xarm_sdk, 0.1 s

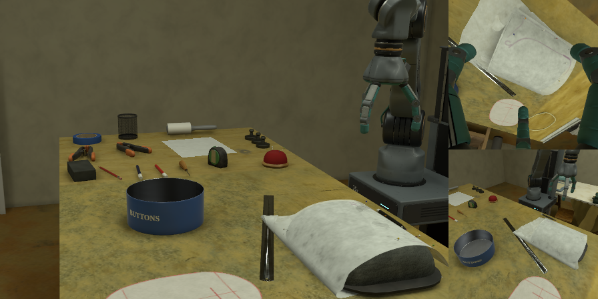R 401 400 285, 1 0 -100, 0 100 0, 128, tips 0 -72 147, 62 36 147, -62 36 147. Camera 1079 1446 524, -28 -93 -25, -96 28 1
arm.set_servo_cartesian([401.0, 399.7, 285.4, -179.8, 0.6, 180.0])
arm.set_gripper_position(767)
arm.move_thumb(0.0, -72.1, 147.1)
arm.move_index(62.5, 36.0, 147.3)
arm.move_middle(-62.5, 36.0, 147.3)

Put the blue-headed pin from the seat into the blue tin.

arm.set_servo_cartesian([400.0, 393.1, 245.4, -179.8, 3.4, 180.0])
arm.set_gripper_position(680)
arm.move_thumb(0.0, -65.1, 146.1)
arm.move_index(53.5, 31.0, 146.3)
arm.move_middle(-53.5, 31.0, 146.3)
